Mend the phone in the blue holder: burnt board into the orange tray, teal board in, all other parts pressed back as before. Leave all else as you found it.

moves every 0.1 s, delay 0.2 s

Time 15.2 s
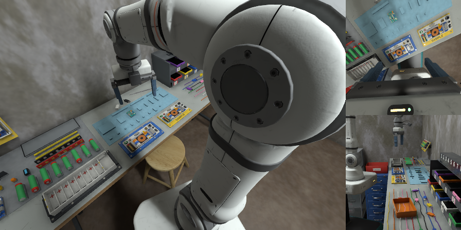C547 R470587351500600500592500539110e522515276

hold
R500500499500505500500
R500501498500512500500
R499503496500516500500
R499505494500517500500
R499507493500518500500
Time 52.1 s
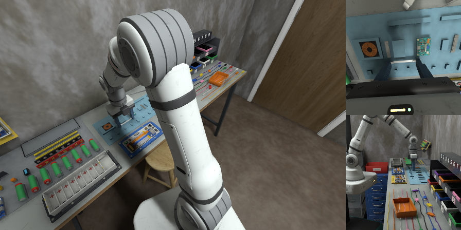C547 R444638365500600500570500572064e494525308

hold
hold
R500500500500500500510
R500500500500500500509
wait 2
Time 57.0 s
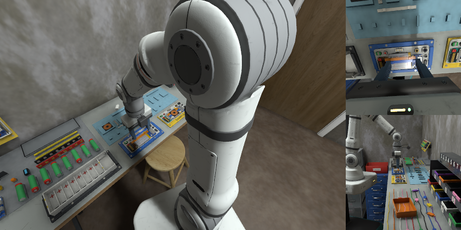C547 R466631346500600500570500572064e513516288

R493503531
R494506525
R496508516
R498510509
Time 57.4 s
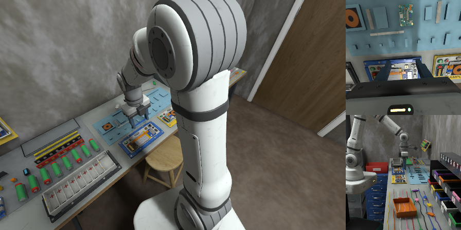C547 R463631360500600500570500572064e507519298

R499512504
R500513502
R500510500
R501506499
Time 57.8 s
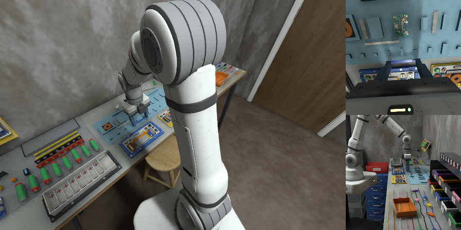C547 R462635365500600500570500572064e503521304

R500503500
R500501500
hold
hold
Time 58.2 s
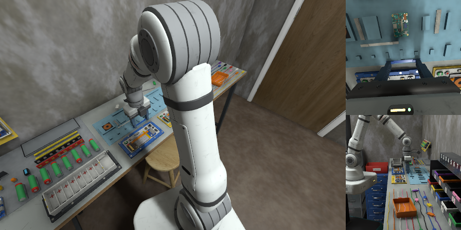C547 R462638365500600500570500572064e503522305

R500500500500500500510
R500500500500500500509
hold
hold
hold
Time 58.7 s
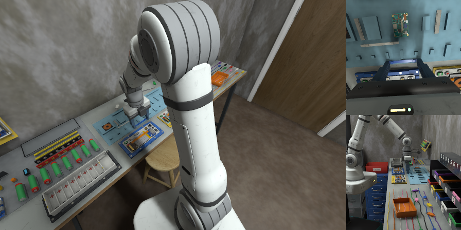C547 R462638365500600500570500572073e503522305

hold
R500493500
R500486498
R502483490
R503485481
R504489468
